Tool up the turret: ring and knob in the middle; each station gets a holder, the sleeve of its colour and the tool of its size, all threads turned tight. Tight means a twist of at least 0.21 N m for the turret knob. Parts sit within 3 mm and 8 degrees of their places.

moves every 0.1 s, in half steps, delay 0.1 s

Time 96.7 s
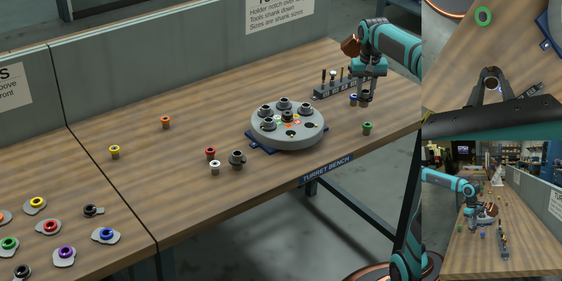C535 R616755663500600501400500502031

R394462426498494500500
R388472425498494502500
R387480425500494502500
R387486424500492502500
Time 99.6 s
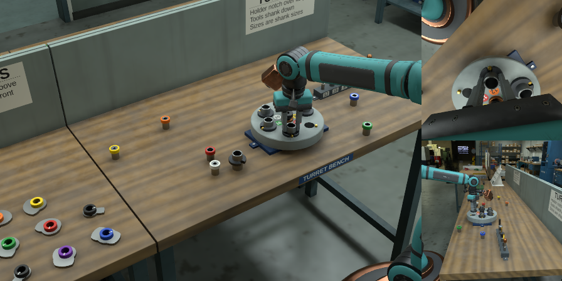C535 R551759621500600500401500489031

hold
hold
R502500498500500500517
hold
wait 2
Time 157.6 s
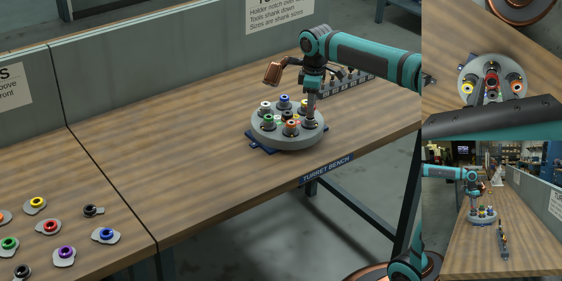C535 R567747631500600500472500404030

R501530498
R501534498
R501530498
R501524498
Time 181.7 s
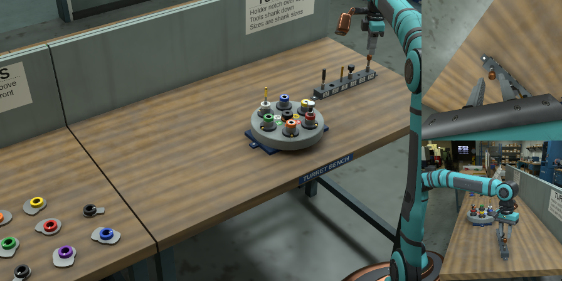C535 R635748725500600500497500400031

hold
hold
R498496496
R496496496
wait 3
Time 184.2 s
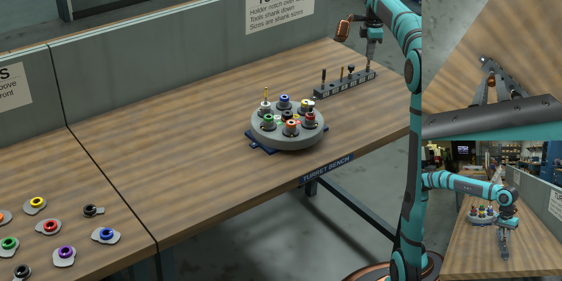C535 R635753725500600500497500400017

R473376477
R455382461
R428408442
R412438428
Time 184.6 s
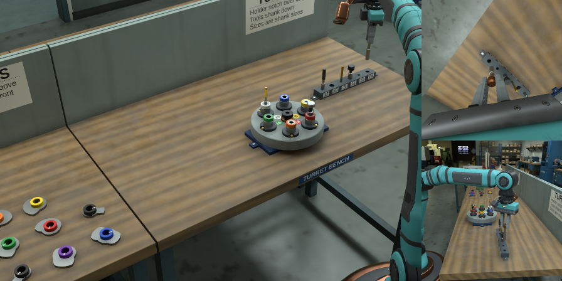C535 R631734722500600500497500400017

R398466419
R393484413
R391494413
R391498414
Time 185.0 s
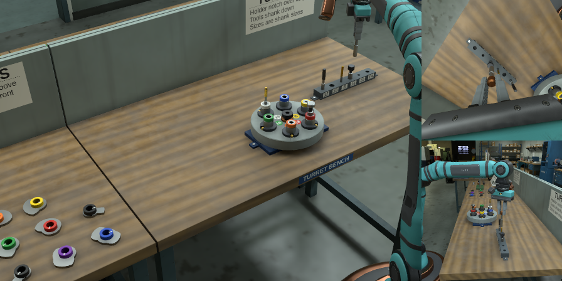C535 R615726710500600500497500400017

R391498414
R391498412
R389498412
R389496412
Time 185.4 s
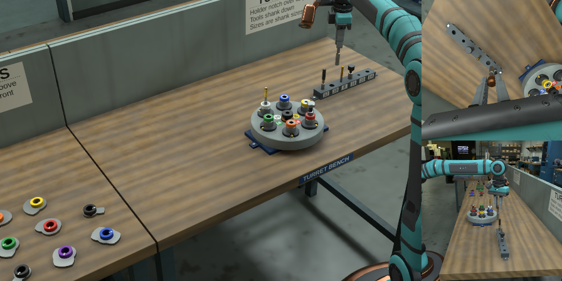C535 R597727696500600500497500400017

R391496414
R391496414
R391498414
R391498412
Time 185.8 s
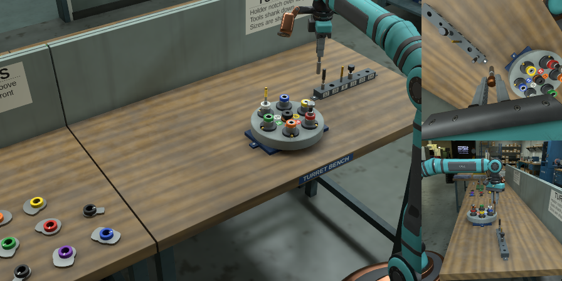C535 R578727681501600500497500400017

R393498414
R395498416
R407506427
R426516440
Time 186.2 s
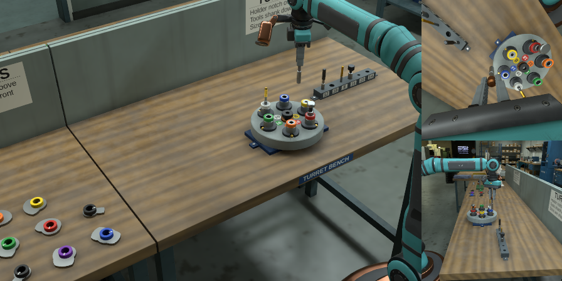C535 R560727667501600500497500400017

R453524462
R475526479
hold
R500508496
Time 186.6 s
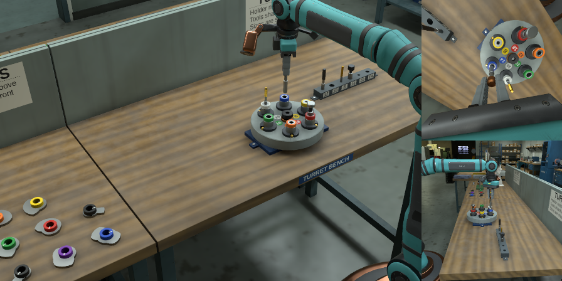C535 R549730659500600500497500400017

hold
R502498500
hold
hold
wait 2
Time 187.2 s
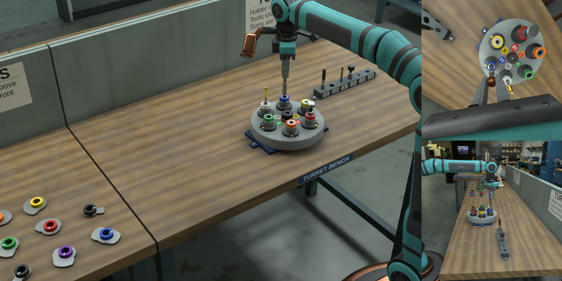C535 R549732658500600500497500400017

R504498500
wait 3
R502496498
hold
hold
R502500498
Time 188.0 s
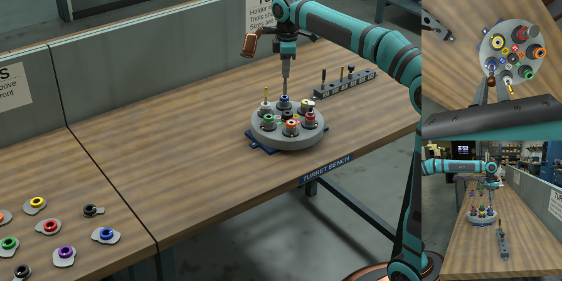C535 R549732659500600500497500400017

R502506498
R502514498
R502522498
R502536498
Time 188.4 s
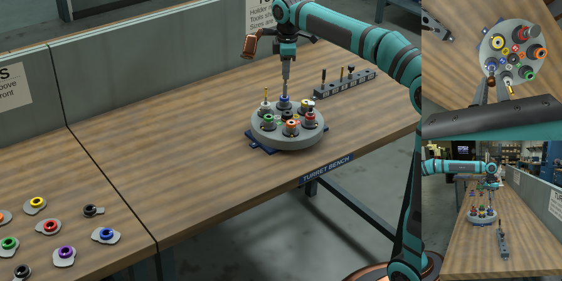C535 R549734658500600500497500400017

R502544498
R500540500
R500530498
hold
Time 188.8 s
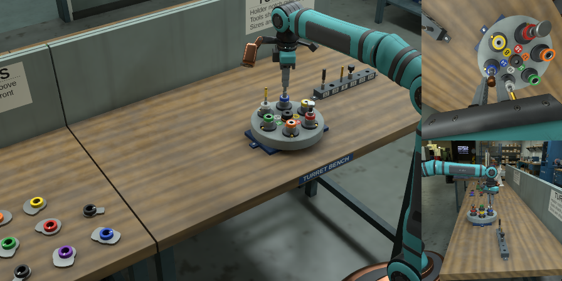C535 R549741659500600500497500400017

R502504498
hold
hold
R502498498500500500514
hold
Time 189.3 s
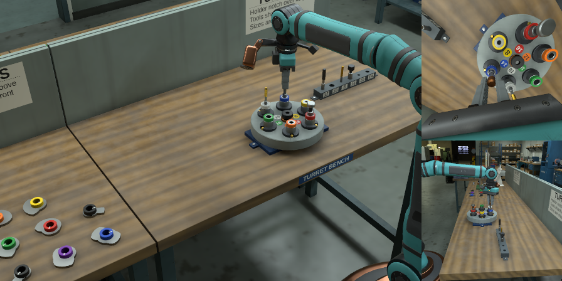C535 R549742658500600500497500400017

hold
hold
R502488500
R502468500
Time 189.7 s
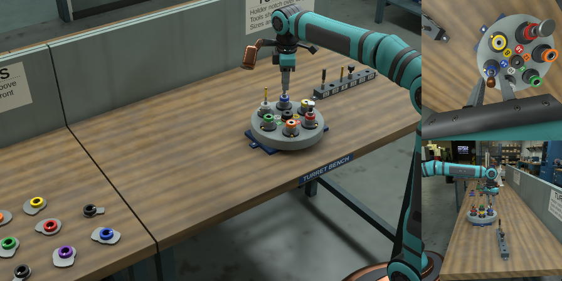C535 R549742658500600500497500400031

R504440502
R510416506
R527420521500500500494
R551450547
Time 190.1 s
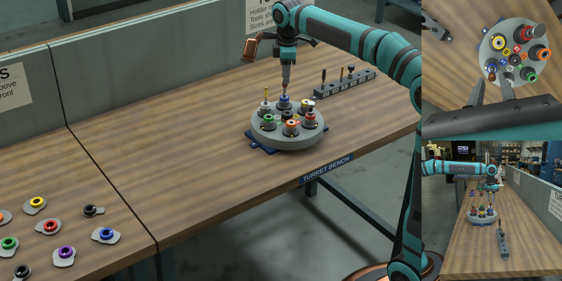C535 R550734659500600500497500400031

R572490568
R588520584
R594534587
R596540590502500500500
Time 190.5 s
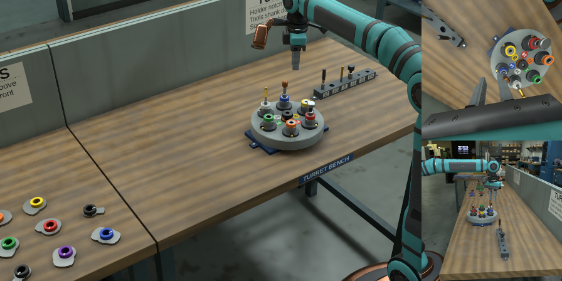C535 R560730669500600500497500400025

R596542590
R596542590
R590540582
R580536572
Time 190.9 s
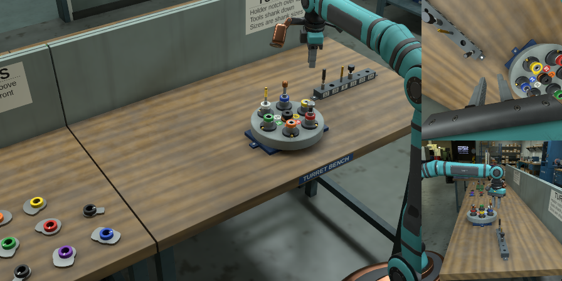C535 R576737684499600500497500400025

R559530555
R539526535
R520520518
hold
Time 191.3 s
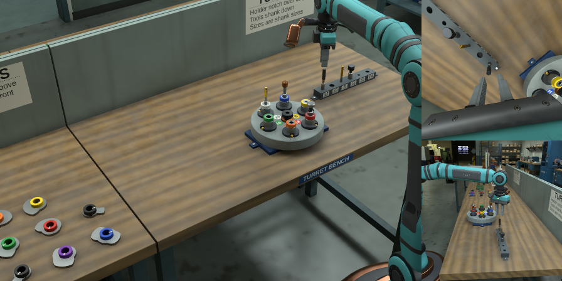C535 R588743695499600500497500400025

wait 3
R500498498
hold
R498498498
hold
hold
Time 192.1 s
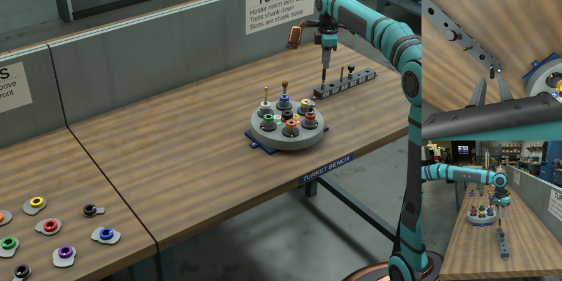C535 R589745696500600500497500400025

hold
R500512496
R500526496
R500538496
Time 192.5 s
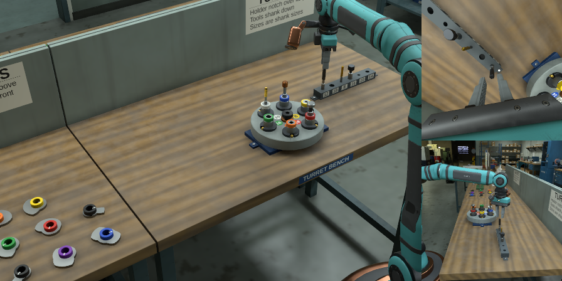C535 R588746696500600500497500400025

R500540498
R500532498
R500524498
hold
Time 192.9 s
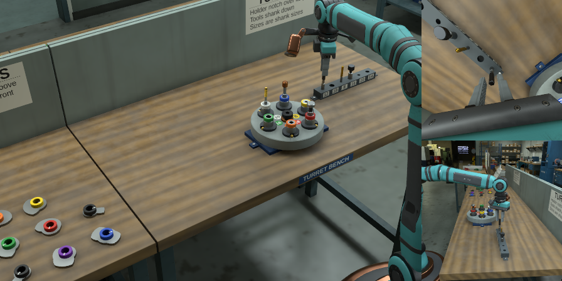C535 R588753696500600500497500400025

hold
hold
R500498498500500500475
hold
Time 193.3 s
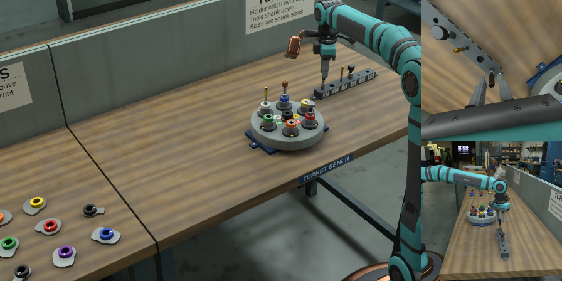C535 R588754696500600500497500400025

hold
hold
R500494498
R500478498
R500456496
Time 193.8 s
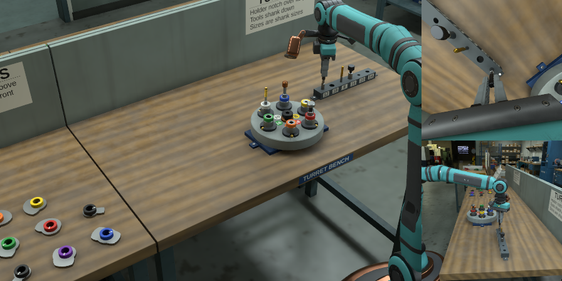C535 R588754696500600500497500400011

R498420492
R494396484
R483388462
R468402435
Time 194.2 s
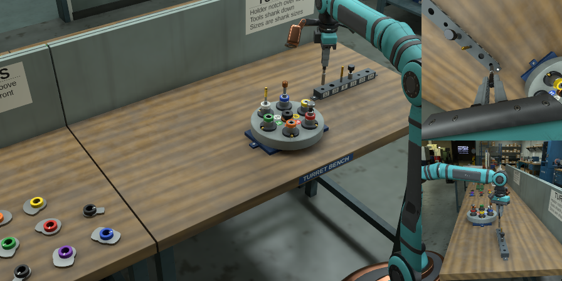C535 R588741695500600500497500400011

R456432407
R447458391
R443478382
R441486380
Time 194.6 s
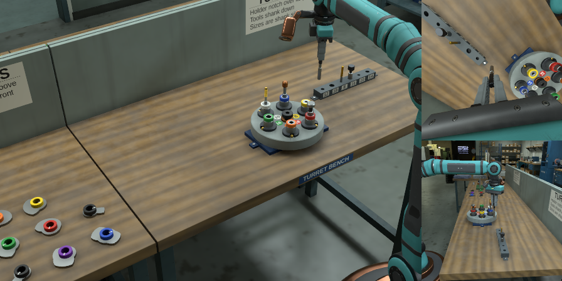C535 R580730680500600501497501400011

R440488378
R440490380
R442488378
R442488380
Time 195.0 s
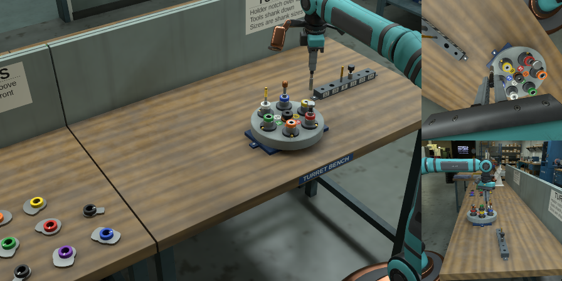C535 R570728659500600501497501400011

R442488378
R440490380
R440490380
R442492384
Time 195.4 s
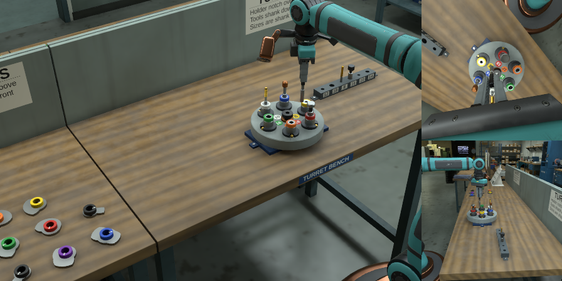C535 R560726639500600501497501400011

R451500397
R461510419
R476520449
R487522474
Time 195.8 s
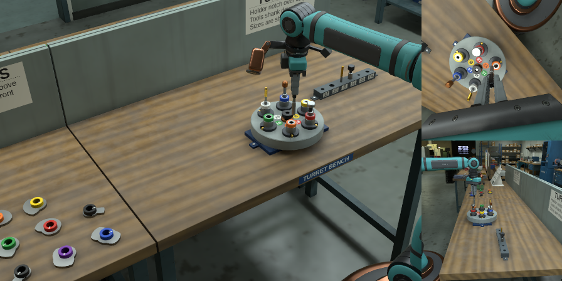C535 R552727622500600501497501400011

R496516490
R500508496
hold
hold
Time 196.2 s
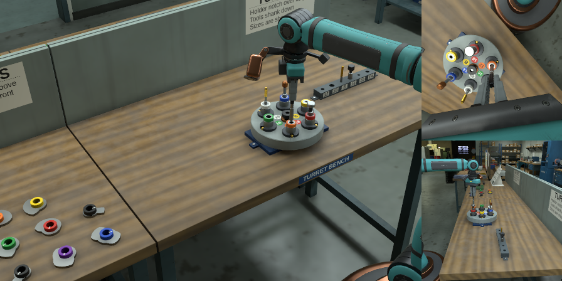C535 R550730620500600500497500400011

hold
hold
hold
R504496500
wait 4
R502502498
R502508498
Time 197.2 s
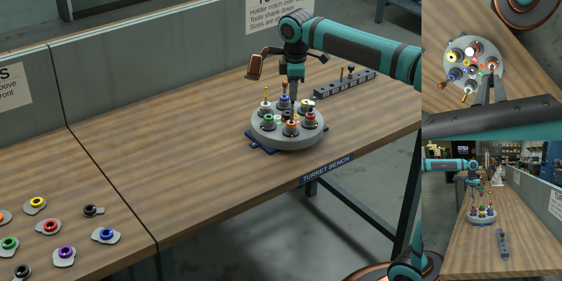C535 R551730621500600500497500400011

R502516496
R500522498
R500536498
R500544498
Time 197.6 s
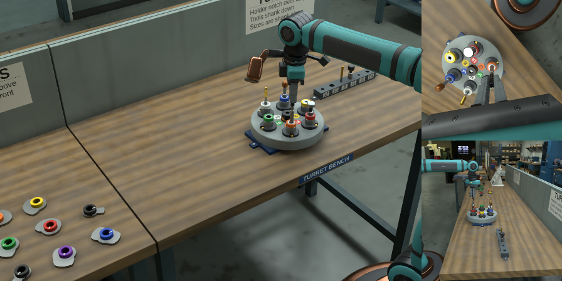C535 R551732620500600500497500400011

R502540498
R502528498
R502514498
hold
